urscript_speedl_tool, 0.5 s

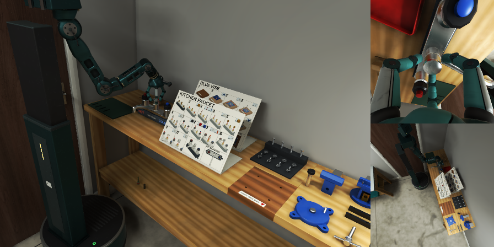R -149 664 1610, 0 100 0, -77 0 -64, 47, tips 0 -32 152, 28 16 152, -27 16 152. Base. Camera 791, 2 45 89, 100 -5 0

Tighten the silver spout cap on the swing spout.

speedl(in_tool([-0.003, 0.013, -0.079, 0.00, 0.00, 0.00]), a=5)
rq_move(166)
set_thumb([0.000, -0.007, 0.000])
set_index([0.005, 0.004, 0.000])
set_middle([-0.006, 0.003, 0.000])
set_base([0.000, 0.000, 0.000])
